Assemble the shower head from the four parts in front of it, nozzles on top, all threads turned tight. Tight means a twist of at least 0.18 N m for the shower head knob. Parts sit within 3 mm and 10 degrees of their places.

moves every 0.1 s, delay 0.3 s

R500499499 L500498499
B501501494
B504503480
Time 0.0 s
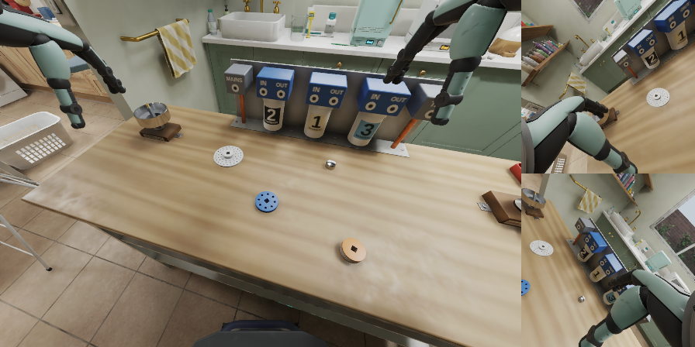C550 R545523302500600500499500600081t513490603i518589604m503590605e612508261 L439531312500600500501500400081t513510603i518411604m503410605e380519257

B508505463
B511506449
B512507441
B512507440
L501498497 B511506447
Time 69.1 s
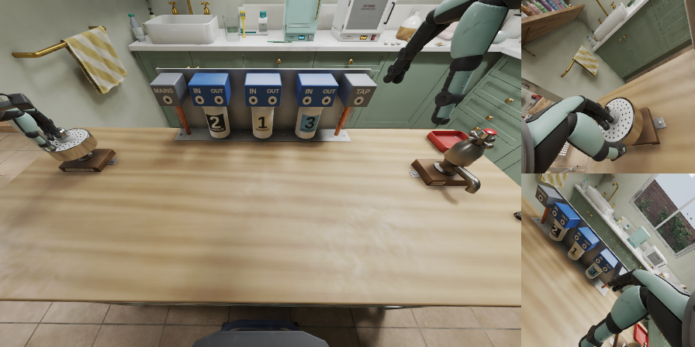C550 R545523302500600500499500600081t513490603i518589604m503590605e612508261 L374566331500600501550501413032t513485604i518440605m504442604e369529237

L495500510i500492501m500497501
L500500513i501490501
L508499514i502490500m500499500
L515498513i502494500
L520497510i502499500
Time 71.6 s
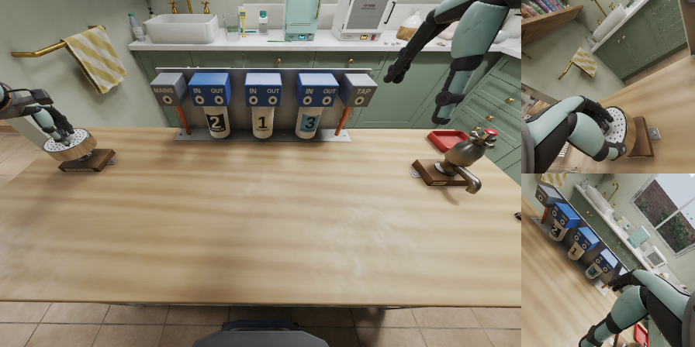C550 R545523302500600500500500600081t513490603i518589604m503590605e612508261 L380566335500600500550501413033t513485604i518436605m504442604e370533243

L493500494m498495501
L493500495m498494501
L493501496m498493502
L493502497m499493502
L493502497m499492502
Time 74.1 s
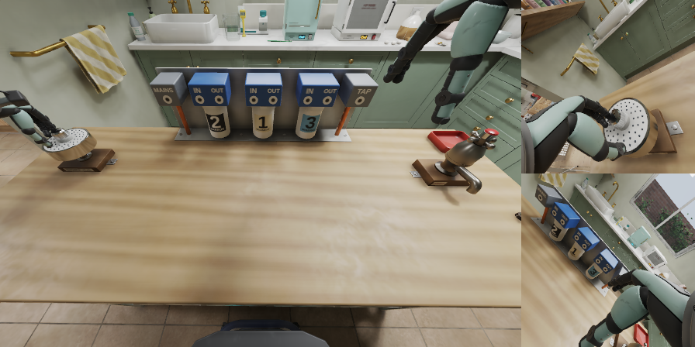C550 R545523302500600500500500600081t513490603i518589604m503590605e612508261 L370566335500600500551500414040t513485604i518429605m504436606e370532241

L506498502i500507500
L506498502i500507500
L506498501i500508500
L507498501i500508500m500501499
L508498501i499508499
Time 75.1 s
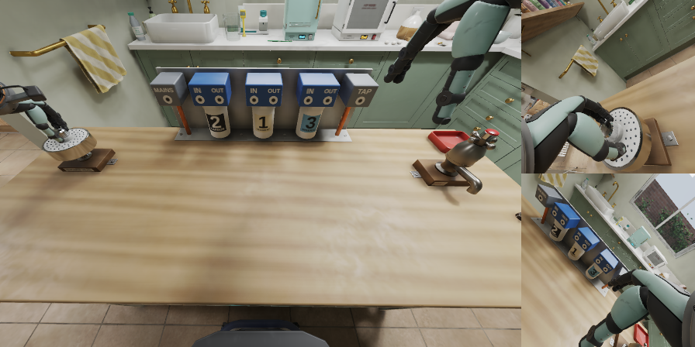C550 R545523302500600500500500600081t513490603i518589604m503590605e613508260 L375566339500600500551500414038t513485604i518438605m503432606e371534246

L502498502i500497500m501510498
L499498502i500496500m500510498
L498498502i500496500m500509498
L497498501
L496498500
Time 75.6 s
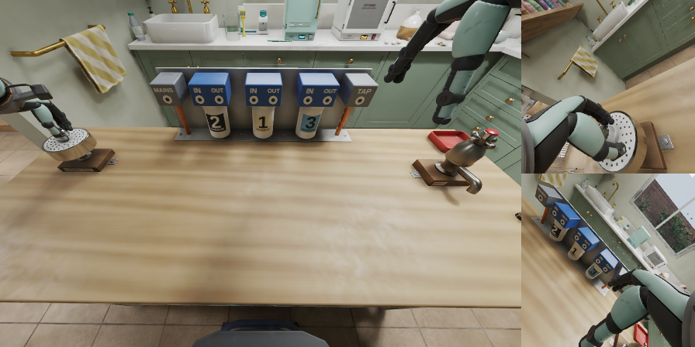C550 R545523302500600500500500600081t513490603i518589604m503590605e612508261 L376566341500600500550500414035t513485604i517439605m504436605e371535248

L495498498
L495498497m500502499
L495498497m499501500
L495498497
L495498497m499500500
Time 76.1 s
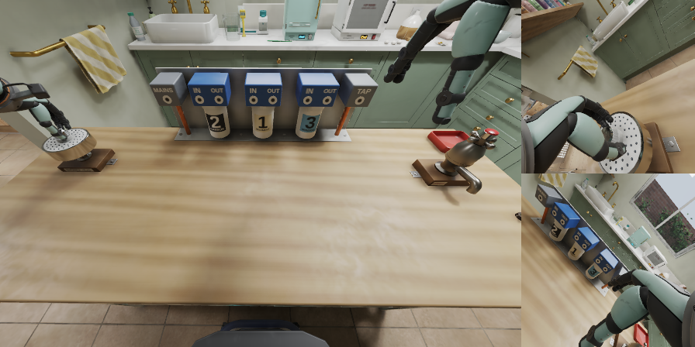C550 R545523302500600500499500600081t513490603i518589604m503590605e612508261 L373566341500600500550500414034t513485604i517437605m504440604e371535248

L497498498m500498501
Lm500496501
hold
hold
L500499498t500497500i500502500m500503500
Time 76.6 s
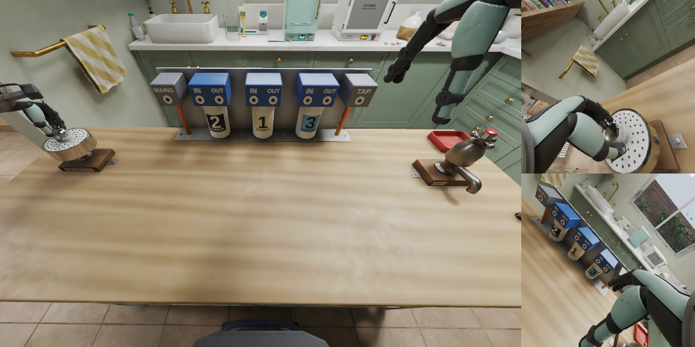C550 R545523302500600500500500600081t513490603i518589604m503590605e612508261 L371566341500600500550500414035t513485604i517437605m503439605e371535247

Lt500495500i500504500m500505500
L500499498
Lt500496500i500504500m500505500
Lt500496500i500504500m500505500
Lt500496500i500504500m500505500
Lt500496500i500502500m500505500
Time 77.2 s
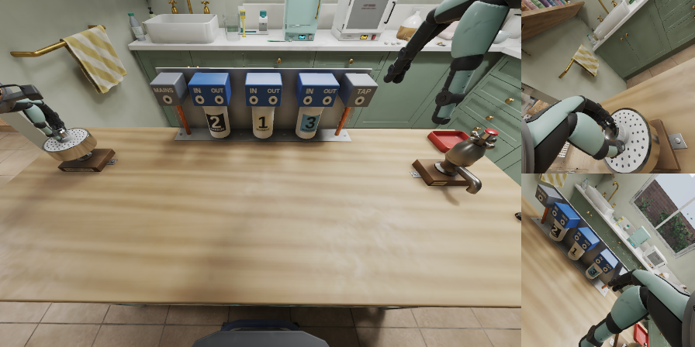C550 R545523302500600500500500600081t513490603i518589604m503590605e612508261 L371567341500600500551500414028t513481604i517440605m503441605e371535247

Lt500495499i500503499m500502499
Lt502482495i500511497m501505498
L501498499500503500500t502476491i500515495m501507496
L501498499500520500500t503477492i499514496
L501498499500538500500t503477492i499515496m500509497
L500498499500547500500i499515495
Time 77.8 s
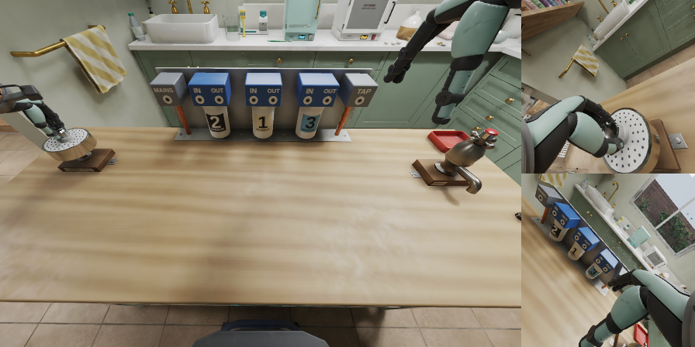C550 R545523302500600500500500600081t513490603i518589604m503590605e612508261 L371567341500600500550500413020t512478604i518444605m503446605e371535247

L501498499500549500500t503475490i499517494m500509497
L501498499501549500500t502472488i499520493m501510496
L502498499501545500500t502469486i499521491m501511495
L502498499500528500500
L502498499500511501500
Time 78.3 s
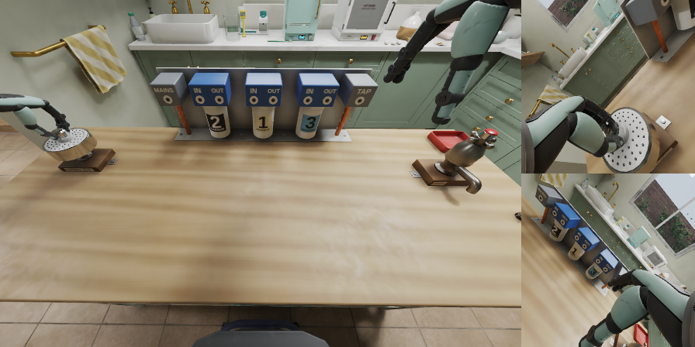C550 R545523302500600500499500600081t513490603i518589604m503590605e612508261 L371567341500600500478500402018t514476604i517444605m503447605e371540249

L502497498m501509496
Lt499472488i503520493m501508497
Lt498479492i502516495m501506497
Lt499493498i500505499m500502499
Lt500501500i497500500m500499500
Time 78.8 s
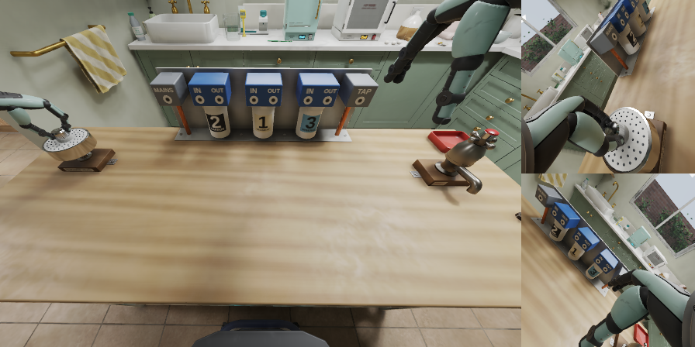C550 R545523302500600500500500600081t513490603i518589604m503590605e612508261 L371567341500600500446500416017t516476604i514444605m502448605e373542254

Lt500501500i498499500m500499500
Lt500501500i499498500m500498500
Lt500501500i499498500m500498500
Lt500505500i500494500m500493500
Lt499505500i502495500m501492500
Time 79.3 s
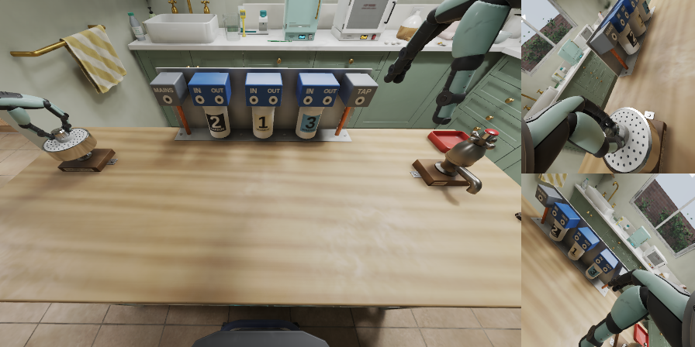C550 R545523302500600500500500600081t513490603i518589604m503590605e612508261 L371567341500600500446500416023t515479604i514441605m502445605e373542254

Lt498503500i503497500m501495500
Li503501500
hold
Lt499502500i501500500m500498500
hold
L501499498499496500500
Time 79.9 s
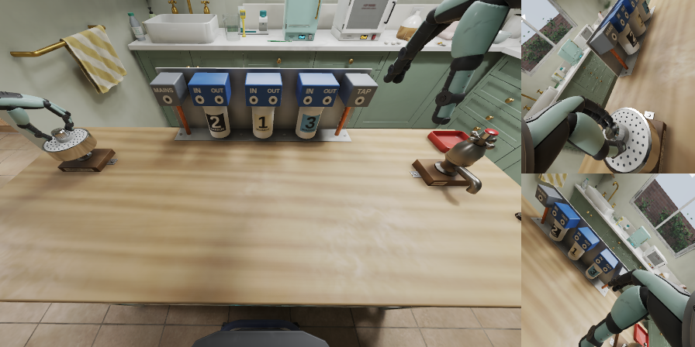C550 R545523302500600500500500600081t513490603i518589604m503590605e612508261 L371567341500600500446500416033t514483604i517438605m503438605e373542254

L501499498499479500500i500499500
L501498498500461501500
L501497498500454501500
L502497498501452500500
L502498499501452500500
L501499500501455500500
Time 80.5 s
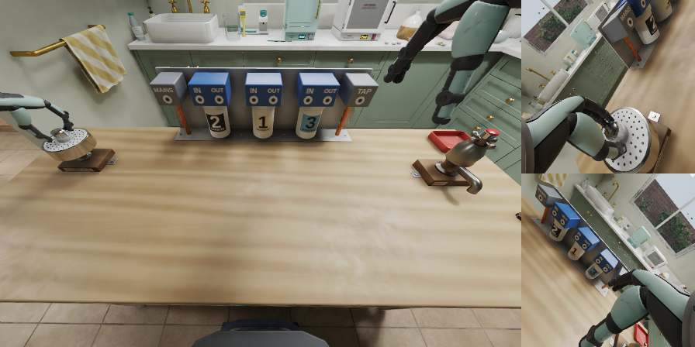C550 R545523302500600500500500600081t513490603i518589604m503590605e612508261 L371567340499600499483498401036t513485604i518437605m503437605e370537246

L500498500501471500500
hold
hold
hold
L501498499
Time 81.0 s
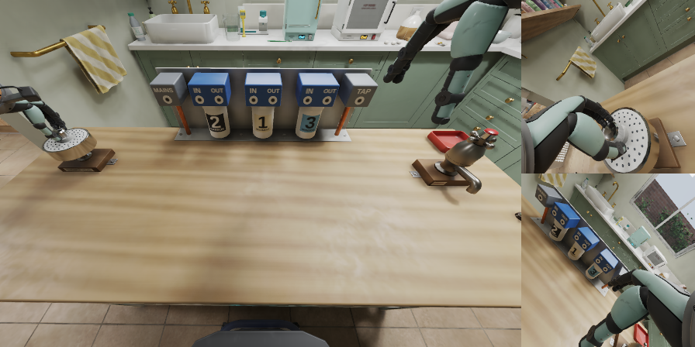C550 R545523302500600499500501600081t513490603i518589604m503590605e612508261 L371567340500600500551500414036t513485604i518436605m503437605e371535247

Lt500497500i500503500m500503500
Lt500495500i500505500m500505500
Li500505500
L501498499t500495500i500505500m500505500
Lt499496500i500505500m500505500
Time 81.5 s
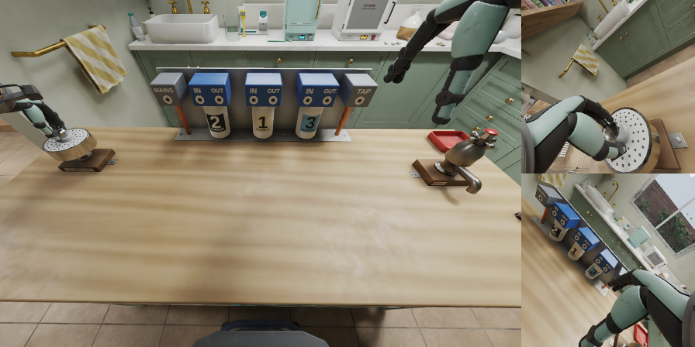C550 R545523302500600500500500600081t513490603i518589604m503590605e612508261 L371567341500600500551500414034t513484604i518438605m503438605e371535247

Lt499496500i500505500m500505500
Lt500501500i500501500m500505500
Lt500499500i500502500m500501500
Lt501486496i500509497m500503498
Lt502474491i499517494m501507496
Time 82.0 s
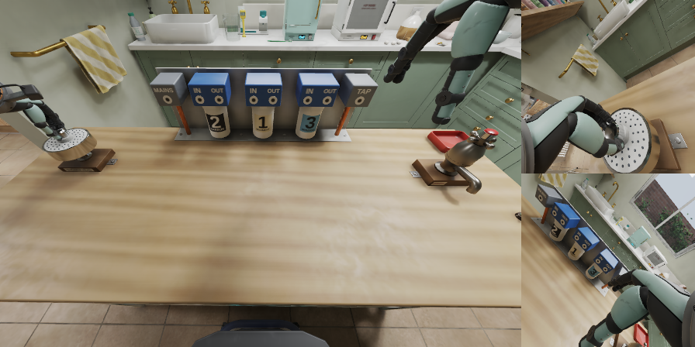C550 R545523302500600500500500600081t513490603i518589604m503590605e612508261 L371567341500600500551500414023t513480605i518443606m503445606e371535247

L501498498501502499500
L501498498501512499500t502476491m501508497
L501498499500524500500t502476491i499517494
L501498499500530500500t502475491
L501498499500531500500t501474490i500519493
L502498499500531500500t500476492i500518494
L503498499500529500500t499478492i500517494m500505498
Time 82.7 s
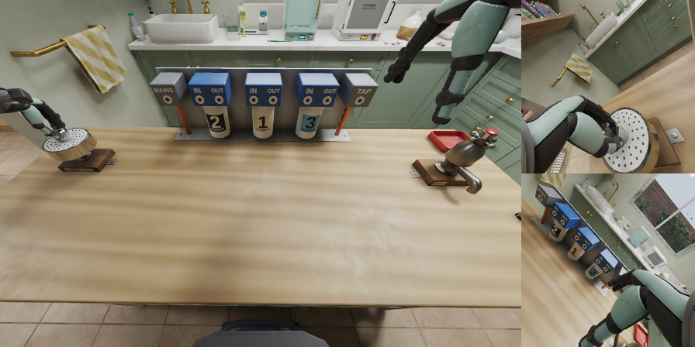C550 R545523302500600500499500600081t513490603i518589604m503590605e612508261 L371567341501600500528500404019t514477604i517444605m504447604e370535245

L503497499501519500500t499475490i500519493m500507497
Lt498472488i501522492
Lt498469486i501523491m501508497
hold
L502498499
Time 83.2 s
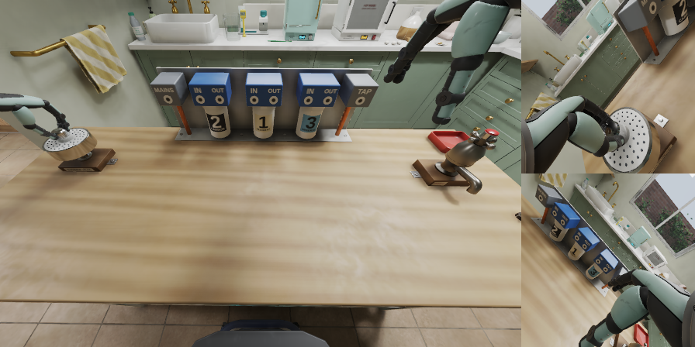C550 R545523302500600500500500600081t513490603i518589604m503590605e613508261 L371567341501600500484501401018t516477604i516444605m503448604e371538246

hold
hold
hold
Lt499473489i496519493m500507497
L503498498499500502500t499488497i498508498m500503499
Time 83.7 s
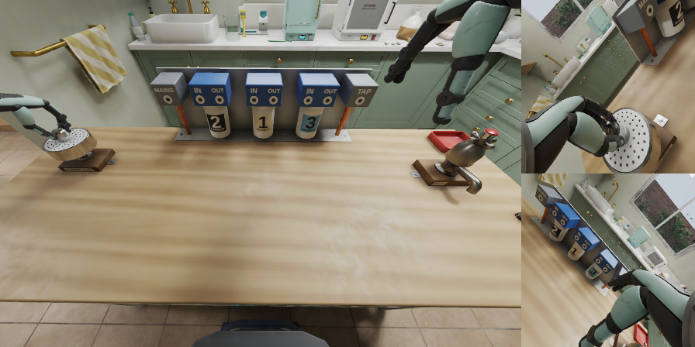C550 R545523302500600500500500600081t513490603i518589604m503590605e613508261 L371567341501600500484501401018t515477604i521445605m504448605e371538246

Lt500501500i501500500m500499500
Li501499500
Lt500502500i501499500m501498500
Lt500501500i501498500m500498500
Lt500504500i501496500m500495500
Lt499505500i499495500m500493500
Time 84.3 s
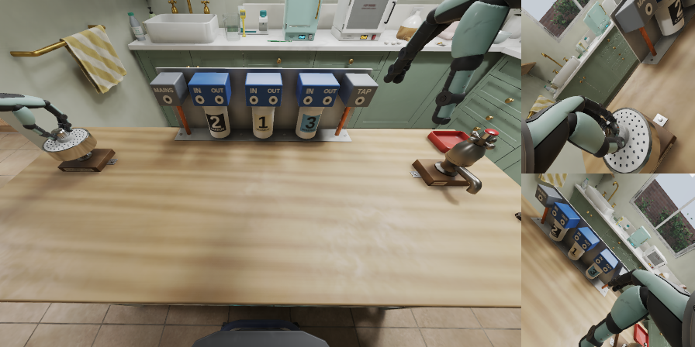C550 R545523302500600500500500600081t513490603i518589604m503590605e612508261 L371567341499600500484500401023t515479605i521443606m504445605e370538246

L501498499t498503500i497497500m500493500
Lm500497500
Lt498501500i498499499m500498500
Lt499502500i499498499
L500498498500497499500i499498500
L500498498500481499500m500499500
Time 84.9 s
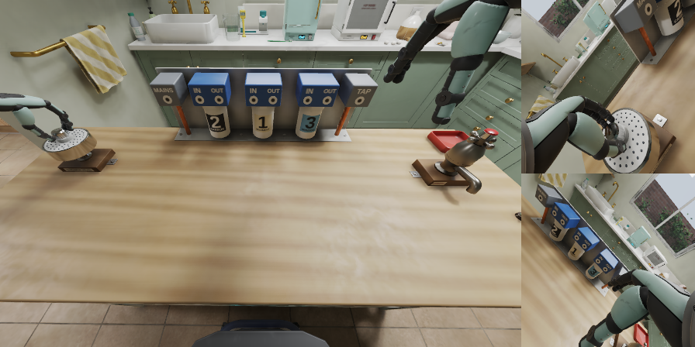C550 R545523302500600500499500600081t513490603i518589604m503590605e612508261 L371567341499600500484499401033t514483605i519438606m503438605e370538247

L501498498500464500500
L502497498500456501500
L501497499501457501500
L501497500501473500500
L501498500501490500500
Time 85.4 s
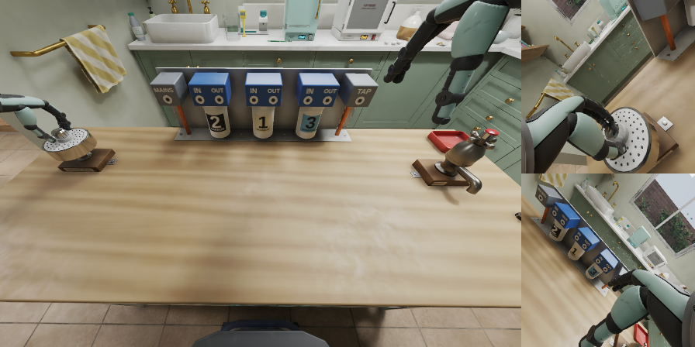C550 R545523302500600500500500600081t513490603i518589604m503590605e612508261 L371567340500600499511499401036t513485605i518436606m503437605e370535245

hold
hold
hold
hold
Lt500494500i500506500m500505500
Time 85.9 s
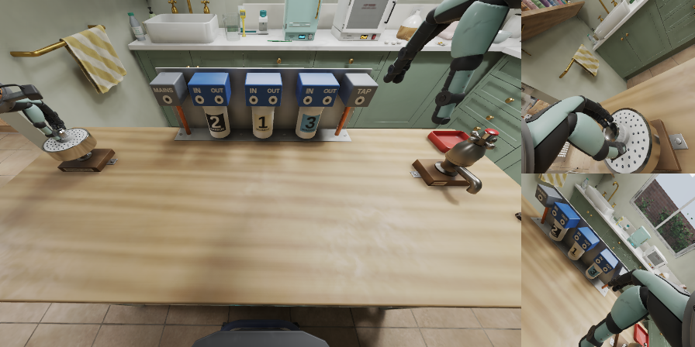C550 R545523302500600500500500600081t513490603i518589604m503590605e612508261 L371567341500600500551500414036t513485605i518436606m503436605e371535247

L501499499
Li500506500m500505500
Lt500495500i500506500m500505500
Lt500496500i500506500m500505500
Lt500498500i500501500m500505500
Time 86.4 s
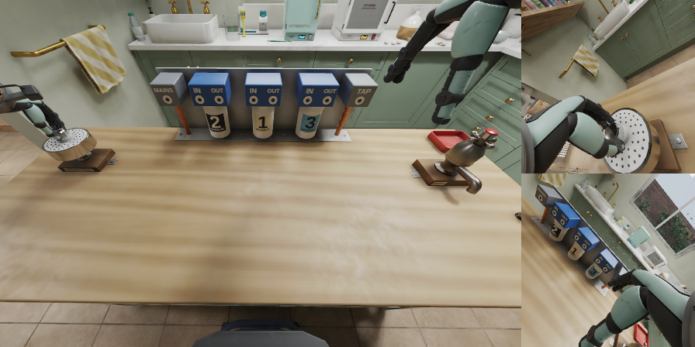C550 R545523302500600500500500600081t513490603i518589604m503590605e612508261 L371567341500600500551500414026t513480605i518442606m503441605e371535247

Lt500501500m500505500
Lt500493498i500508498m500501499
Lt501480494i499517495m500505498
L501498498500502500500t502474491i499519494m500506497
L501498498500513500500t502476491
L501498498500525500500t502474490i499521492m501507497
L501498499500530500500t502471488i499523491m501508497
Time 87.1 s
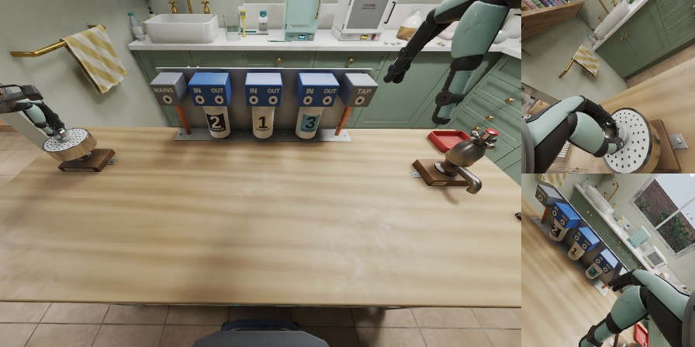C550 R545523302500600500500500600081t513490603i518589604m503590605e612508261 L371567341500600500551500414020t513478604i518444606m503446605e371535247

L501498499500531500500t500469486i500526489m501509496
L502498499500532500500t498469486
L503498499500530500500t495470486i503527489
L504497499500519500500t492471487m501506497
hold
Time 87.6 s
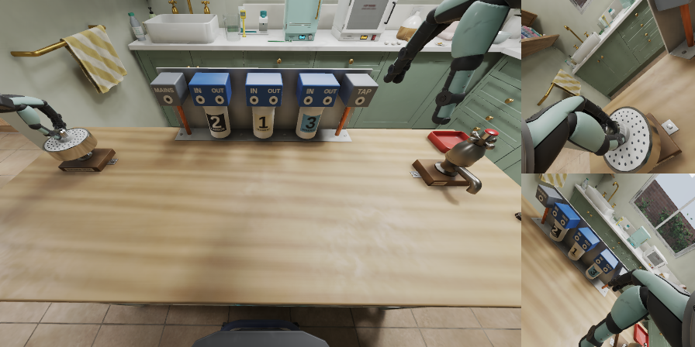C550 R545523302500600500499500600081t513490603i518589604m503590605e613508261 L371567341500600500505500400017t520475604i513443606m503448604e370536245

Lt489471486i503528488
hold
L502497498500500500500t488470486
hold
Lt487471486i500527488m502506497
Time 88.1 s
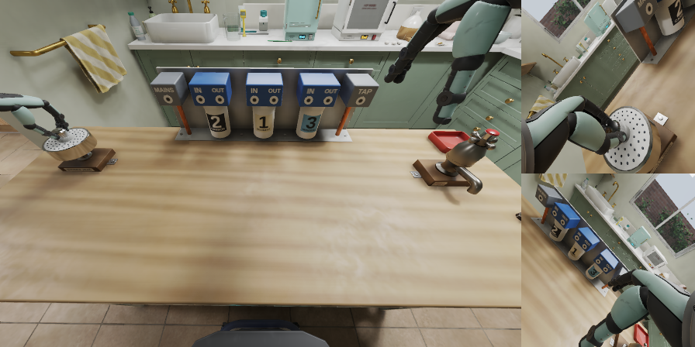C550 R545523302500600500500500600081t513490603i518589604m503590605e613508260 L371567340500600500483500401016t521475604i516443606m502449604e371537246

hold
L501498499500500500500
Lt486471486
hold
hold
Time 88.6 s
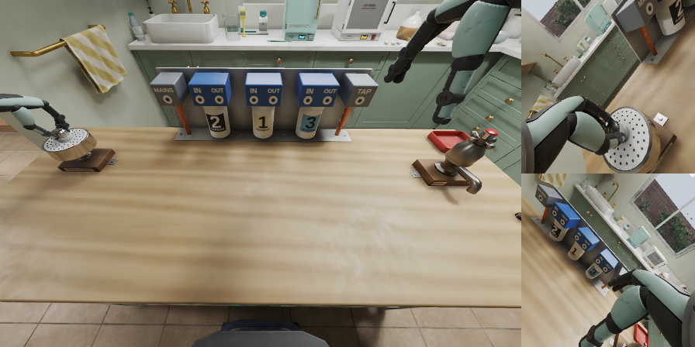C550 R545523302500600500500500600081t513490603i518589604m503590605e612508261 L370567341500600500484500401016t520475604i517443606m502449604e370537246

Lt488471486i499525490m502507497
L502498499500502500500t493486495i500512496m501503498
Lt501500500i501500500m500500499
L502498499499502499500t500501500i500499500m500499500
Lt499502500i500499500m500498500
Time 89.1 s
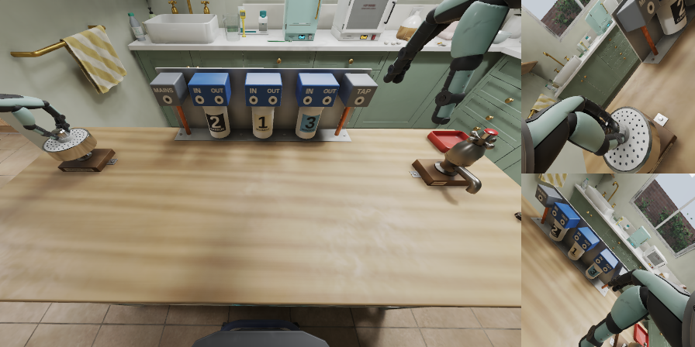C550 R545523302500600500500500600081t513490603i518589604m503590605e612508261 L370567341500600500485500401017t519475604i517443606m502448604e370538246

L502498498500501500500t499502500i499498500m500498500
Lt499503500i500497500m500497500
Lt496506500i500495499m500492500
Lt495505500i500497499m502492500
L501498499t495503500i500499499m502495500
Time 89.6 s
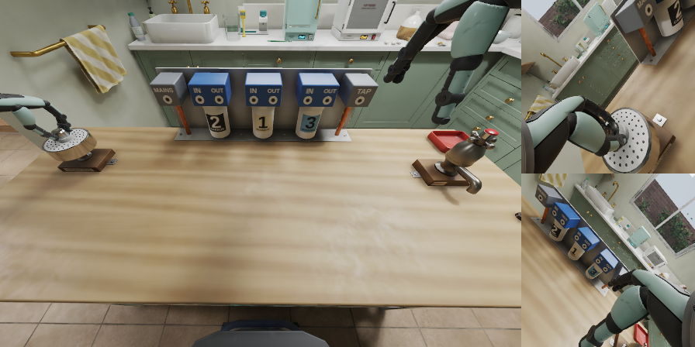C550 R545523302500600500500500600081t513490603i518589604m503590605e612508261 L371567340500600499483500401023t520478604i518441606m501445604e370538246

Lm502499501
L501497499t498503500i500498500m501497501
L501493498501498500500t498509500i500492500m500492500
L500487498501496500500t499514500i500487500m500487500
L498479498500493500500t499511500
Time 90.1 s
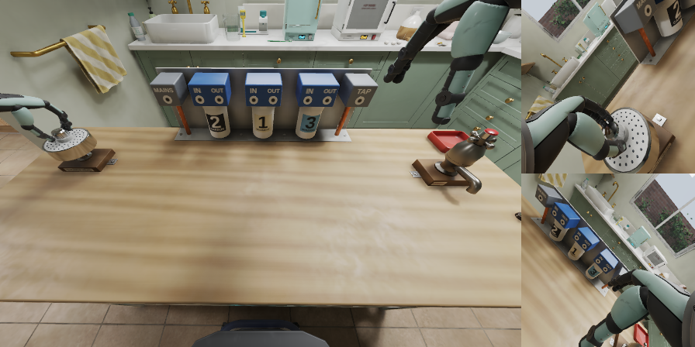C550 R545523302500600500500500600081t513490603i518589604m503590605e612508261 L371567341500600499483500401033t514483604i518438605m503438605e370538247

L495473497500491500500
L489468495500491500500
L483464492500491501500
L480465486500491501500
L480470480500491500500
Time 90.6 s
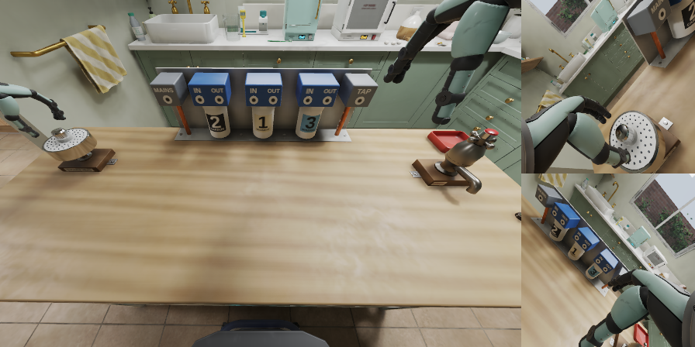C550 R545523302500600500500500600081t513490603i518589604m503590605e612508261 L369559340501600500493500400058t513496604i518425605m503425605e371535247

L486477478500491500500
L491484479501491500500
L496490484500494501500
L499494490500496500500
L501497495500498500500
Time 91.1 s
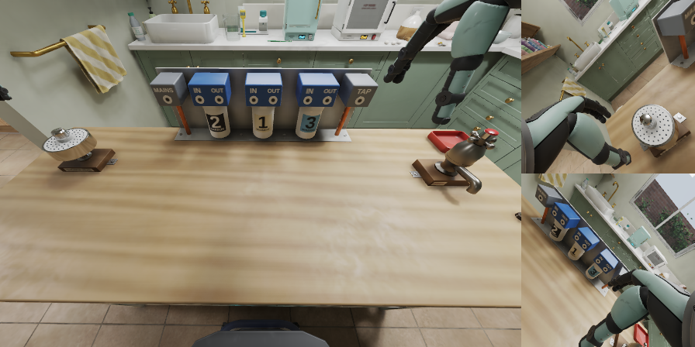C550 R545523302500600500500500600081t513490603i518589604m503590605e612508261 L359542331500600500512500401059t512497604i518425605m503425605e370528241

hold
hold
hold
hold
hold
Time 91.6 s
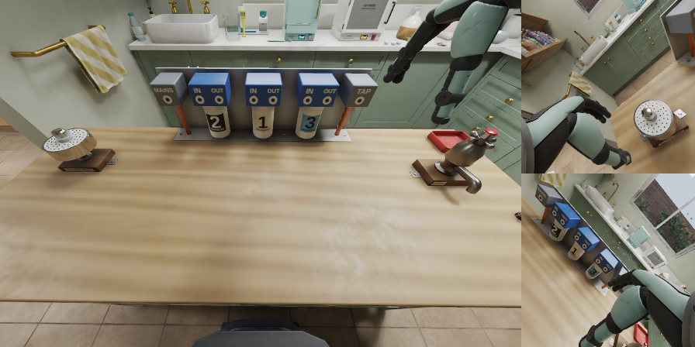C550 R545523302500600500500500600081t513490603i518589604m503590605e612508261 L358541328500600500517500401059t512497604i518425605m503425605e370526238

hold
hold
hold
hold
hold
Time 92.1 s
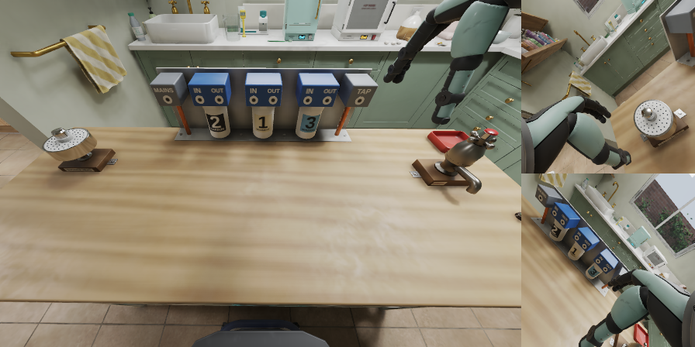C550 R545523302500600500500500600081t513490603i518589604m503590605e612508261 L358541328500600500517500401059t512497604i518425605m503425605e370526238

hold
hold
hold
hold
hold
